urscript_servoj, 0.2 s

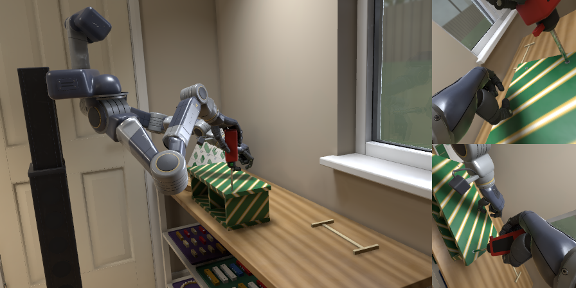R joints 63 64 -62 120 59 -85 7, 463 -211 1054, 19 -10 -98, 84 53 11, 34, tips -6 19 121, 21 62 123, 5 73 125, -12 79 121, -28 68 109. L joints 13 68 -87 77 46 -37 24, 571 -116 934, 24 -19 -95, -61 73 -30, 8, tips 18 -30 107, 18 -64 108, 6 -43 74, -10 -40 66, -22 -39 59. Torso joints 590. Base. Camera -62 -1394 1330, 37 91 -20, 92 -39 -6
servoj([1.0926, 1.1106, -1.0864, 2.1017, 1.0313, -1.4836, 0.1165]) # right
rq_move(164) # right
set_thumb([-0.006, 0.019, 0.121]) # right
set_index([0.021, 0.062, 0.123]) # right
set_middle([0.005, 0.073, 0.125]) # right
set_ring([-0.012, 0.079, 0.121]) # right
set_little([-0.028, 0.068, 0.109]) # right
servoj([0.2340, 1.1953, -1.5120, 1.3491, 0.7943, -0.6501, 0.4251]) # left
rq_move(233) # left
set_thumb([0.018, -0.030, 0.107]) # left
set_index([0.018, -0.064, 0.108]) # left
set_middle([0.006, -0.043, 0.074]) # left
set_ring([-0.010, -0.040, 0.066]) # left
set_little([-0.022, -0.039, 0.059]) # left
set_torso([0.590])
set_base([0.000, 0.000, 0.0000])

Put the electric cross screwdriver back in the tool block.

servoj([1.0874, 1.1100, -1.0805, 2.0988, 1.0371, -1.4980, 0.1445]) # right
rq_move(202) # right
set_thumb([0.015, 0.048, 0.117]) # right
set_index([0.021, 0.057, 0.122]) # right
set_middle([0.005, 0.064, 0.123]) # right
set_ring([-0.012, 0.076, 0.121]) # right
set_little([-0.027, 0.066, 0.109]) # right
servoj([0.2331, 1.1972, -1.5115, 1.3477, 0.7974, -0.6506, 0.4237]) # left
set_thumb([0.017, -0.030, 0.107]) # left
set_index([0.018, -0.063, 0.108]) # left
set_middle([0.006, -0.044, 0.074]) # left
set_ring([-0.010, -0.040, 0.065]) # left
set_little([-0.021, -0.039, 0.059]) # left
set_base([0.000, 0.000, -0.0004])
